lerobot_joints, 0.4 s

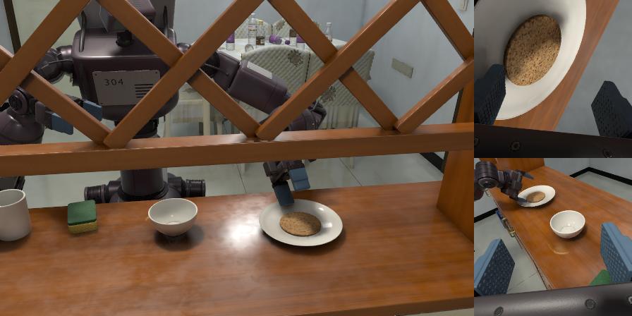R joints 44 27 -1 143 -122 70 0, 542 -82 235, 52 84 -16, 85 -52 3, 94. L joints 33 66 -7 118 30 -73 -37, 683 412 74, 74 18 -65, 63 15 76, 94. Torso joints 151. Camera 1603 134 629, -89 13 -44, 14 99 1
{"right_j1.pos": 44.2, "right_j2.pos": 27.0, "right_j3.pos": -1.0, "right_j4.pos": 142.9, "right_j5.pos": -122.1, "right_j6.pos": 69.9, "right_j7.pos": -0.2, "right_grip.pos": 100, "left_j1.pos": 32.9, "left_j2.pos": 65.6, "left_j3.pos": -7.0, "left_j4.pos": 117.7, "left_j5.pos": 30.2, "left_j6.pos": -72.7, "left_j7.pos": -37.3, "left_grip.pos": 100, "t1.pos": 151.4}

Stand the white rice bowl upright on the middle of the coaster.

{"right_j1.pos": 44.2, "right_j2.pos": 27.0, "right_j3.pos": -1.0, "right_j4.pos": 142.9, "right_j5.pos": -122.1, "right_j6.pos": 69.9, "right_j7.pos": -0.3, "right_grip.pos": 100, "left_j1.pos": 33.5, "left_j2.pos": 68.6, "left_j3.pos": -4.1, "left_j4.pos": 121.3, "left_j5.pos": 34.5, "left_j6.pos": -76.6, "left_j7.pos": -36.6, "left_grip.pos": 100, "t1.pos": 151.4}
